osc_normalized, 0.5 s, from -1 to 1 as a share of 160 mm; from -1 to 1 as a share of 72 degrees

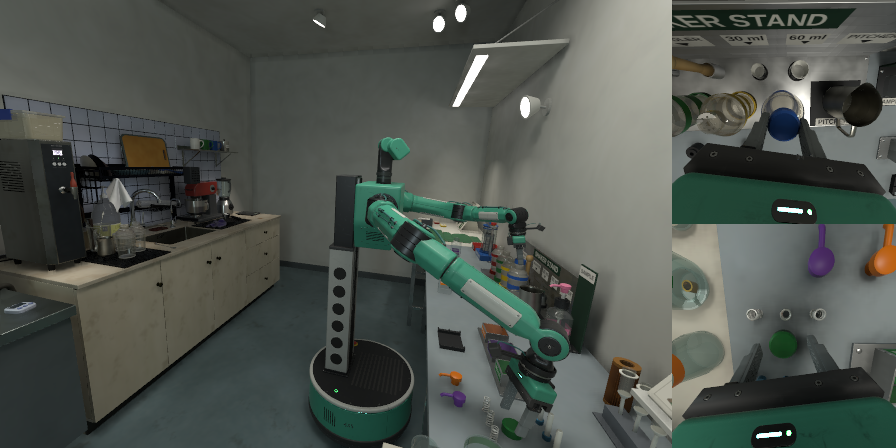R 483 -774 40, -21 -4 -98, -16 99 0, 66. L 698 26 199, 20 -4 -98, -21 -98 -1, 43. Base. Camera 225 -1463 605, -26 94 -20, 96 27 4

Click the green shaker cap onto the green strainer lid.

[-0.004, -0.002, -0.141, 0.000, -0.003, 0.000, -0.21, -0.006, -0.001, -0.170, 0.000, 0.000, 0.000, 0.43, 0.000, 0.000, 0.000]
